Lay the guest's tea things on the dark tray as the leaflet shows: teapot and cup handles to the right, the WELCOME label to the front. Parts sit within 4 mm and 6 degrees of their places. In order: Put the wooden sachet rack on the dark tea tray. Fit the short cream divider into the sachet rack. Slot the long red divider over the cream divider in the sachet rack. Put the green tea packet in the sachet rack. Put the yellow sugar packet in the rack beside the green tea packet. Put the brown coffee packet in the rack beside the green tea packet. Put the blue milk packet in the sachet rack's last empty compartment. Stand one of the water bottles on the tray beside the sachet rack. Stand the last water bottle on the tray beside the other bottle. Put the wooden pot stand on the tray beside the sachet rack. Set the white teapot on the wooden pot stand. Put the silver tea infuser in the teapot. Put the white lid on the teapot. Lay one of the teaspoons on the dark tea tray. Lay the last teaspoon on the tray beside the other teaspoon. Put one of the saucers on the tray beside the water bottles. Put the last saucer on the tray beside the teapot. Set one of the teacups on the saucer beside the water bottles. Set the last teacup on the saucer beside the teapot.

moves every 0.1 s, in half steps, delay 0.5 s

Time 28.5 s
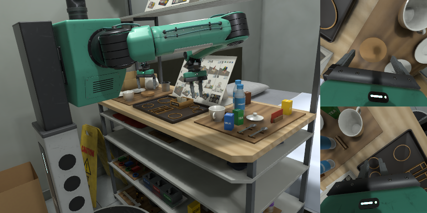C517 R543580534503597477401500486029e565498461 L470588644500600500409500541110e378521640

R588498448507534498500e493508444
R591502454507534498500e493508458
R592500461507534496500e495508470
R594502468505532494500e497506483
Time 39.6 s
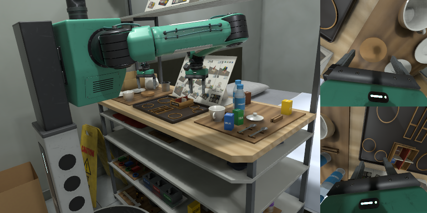C517 R545579551500600500411500546058e565499463 L470588644500600500409500541110e378521639

R544496418500464500500
R544496418499464499500
R546498420499464499500
R546502420499464499500e484502433
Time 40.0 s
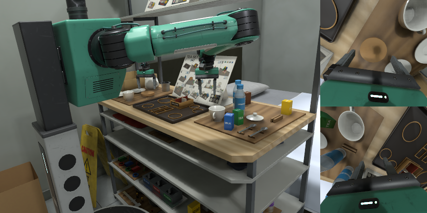C517 R556576533500600500402500520058e567497444 L470588644500600500409500541110e378521639

R543504420500464500500e483500437 Le509492503
R542504424500464500500
R535510434499470499500
R524518454499480499500
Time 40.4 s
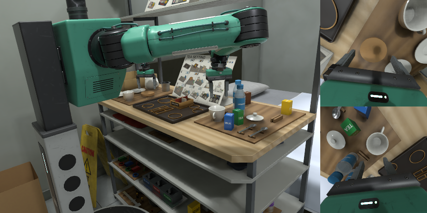C517 R566575516500600500400500492058e565498425 L470588644500600500409500541110e378521639

R513516474500490500500
R504506490500496500500
hold
hold
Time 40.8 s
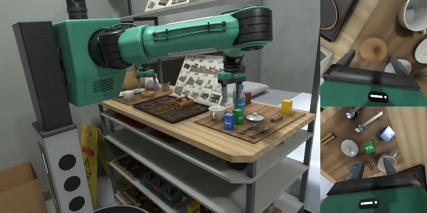C517 R576576499500600500406500465058e561499409 L470588644500600500409500541110e378520640

hold
hold
R497498503
hold
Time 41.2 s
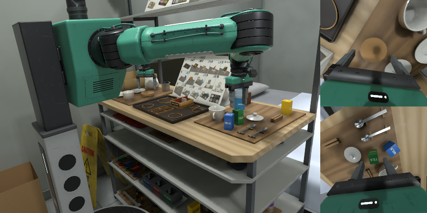C517 R580580492500600500410500456058e559501404 L470588644500600500409500541110e378520640

hold
hold
R497520497
R497540497
R499540499
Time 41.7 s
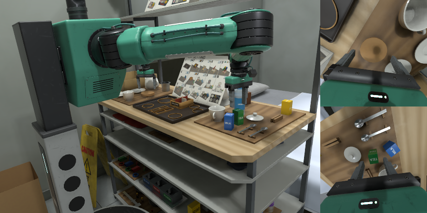C517 R579579492500600500410500456058e559501405 L470588644500600500409500541110e378520640

R500530500
R500516497
hold
hold
